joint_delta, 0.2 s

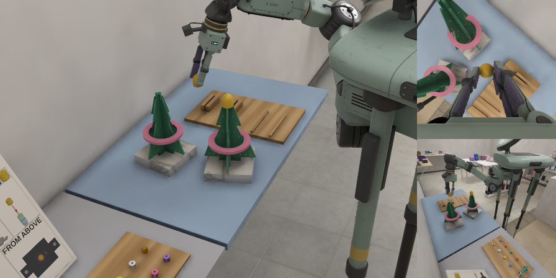R joints 49 110 -63 106 -65 89 8, 673 134 213, 18 29 -94, 85 -53 0, 28. Torso joints 607. Base. Camera -349 993 911, 63 -54 -57, -68 -73 -6

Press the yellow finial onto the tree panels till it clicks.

R418512510459483526552473
